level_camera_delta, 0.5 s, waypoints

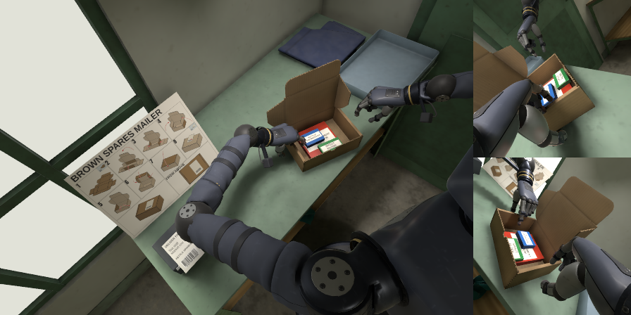R 318 798 592, -32 95 8, -88 -32 35, 20, tips 15 22 124, 15 72 125, 6 43 74, -10 40 66, -22 39 59. L 74 855 521, 24 97 10, -90 26 -35, 41, tips 15 -8 124, 15 -85 125, 6 -42 79, -10 -40 66, -22 -39 59. Camera 1712, -12 86 50, 99 14 0

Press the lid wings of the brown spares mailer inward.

R476501475491537491494t500502499i500496499m500500500r500500500l500501500 L490454499500495498501t500500500i500500500m500499496r500500500l500500500
